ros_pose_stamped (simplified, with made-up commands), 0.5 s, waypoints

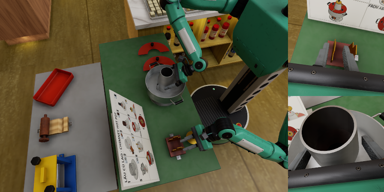R 578 -85 157, 76 -27 -59, -33 -94 0, 110. L 640 283 124, 73 -9 -68, -13 -99 0, 30. Base. Camera 881 407 970, -16 -47 -87, -93 36 -2
right_pose: {position: {x: 0.5781, y: -0.0853, z: 0.1568}, orientation: {x: 0.878, y: -0.147, z: 0.448, w: 0.077}}
right_gripper: {position: 0.1095}
left_pose: {position: {x: 0.6400, y: 0.2831, z: 0.1239}, orientation: {x: 0.914, y: -0.058, z: 0.400, w: 0.024}}
left_gripper: {position: 0.0305}
base: {forward: 0.0000, left: 0.0000, turn_left: 0.000}

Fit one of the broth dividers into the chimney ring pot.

right_pose: {position: {x: 0.6079, y: -0.0654, z: 0.1569}, orientation: {x: 0.880, y: -0.135, z: 0.451, w: 0.069}}
left_pose: {position: {x: 0.6590, y: 0.3037, z: 0.1238}, orientation: {x: 0.915, y: -0.047, z: 0.399, w: 0.021}}
base: {forward: -0.0284, left: -0.0010, turn_left: -0.030}
